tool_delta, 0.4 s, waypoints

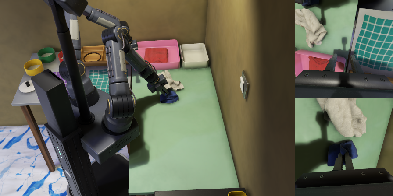R 32 1321 1455, 49 87 11, 84 -50 20, 7. L -167 1206 1652, 14 99 1, -99 14 -6, 39. Base. Camera 1368, -4 68 73, 100 6 0

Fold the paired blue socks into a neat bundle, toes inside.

R499497499500500500501 L500500500 B500500500
